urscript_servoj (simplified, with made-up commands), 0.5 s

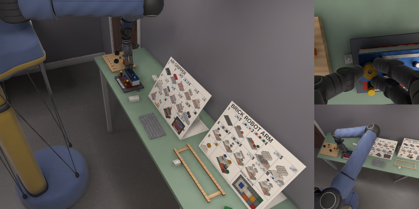R joints 91 35 -117 108 -64 -8 -83, 682 -174 98, 0 0 -100, -44 -90 0, 12, tips 0 -16 175, 15 19 178, -15 18 178. Torso joints 913. Base. Camera -207 -1364 1004, 54 54 -65, 73 -69 4
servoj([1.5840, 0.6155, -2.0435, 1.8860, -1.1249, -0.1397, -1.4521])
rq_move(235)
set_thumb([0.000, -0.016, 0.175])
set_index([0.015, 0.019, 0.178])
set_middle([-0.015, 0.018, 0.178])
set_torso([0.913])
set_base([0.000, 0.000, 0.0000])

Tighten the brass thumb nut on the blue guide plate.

servoj([1.5266, 0.6380, -1.9526, 1.8766, -1.2003, -0.1636, -0.4835])
rq_move(255)
set_thumb([0.000, 0.004, 0.166])
set_index([0.015, 0.001, 0.170])
set_middle([-0.015, 0.000, 0.170])
set_torso([0.912])
set_base([0.000, 0.000, 0.0003])
